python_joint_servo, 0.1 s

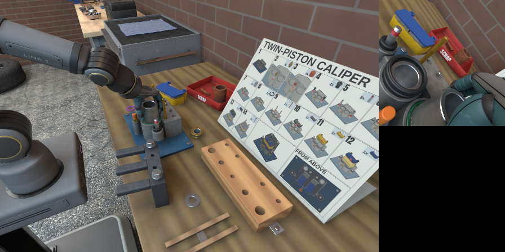R joints -5 -12 -21 128 29 36 -55, 419 -32 94, 1 0 -100, 94 34 1, 40, tips 14 12 105, 18 65 105, 6 65 105. Torso joints 453. Base. Camera 305 -563 457, 32 72 -62, 90 -43 -3
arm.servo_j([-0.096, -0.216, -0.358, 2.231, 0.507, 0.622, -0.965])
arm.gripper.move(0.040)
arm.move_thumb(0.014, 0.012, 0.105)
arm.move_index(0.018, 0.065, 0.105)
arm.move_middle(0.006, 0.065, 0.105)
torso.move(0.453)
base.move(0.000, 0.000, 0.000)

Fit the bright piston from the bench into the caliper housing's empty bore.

arm.servo_j([-0.100, -0.206, -0.366, 2.243, 0.519, 0.613, -0.984])
arm.gripper.move(0.024)
arm.move_thumb(0.017, 0.059, 0.083)
arm.move_index(0.017, 0.039, 0.097)
arm.move_middle(0.005, 0.043, 0.097)
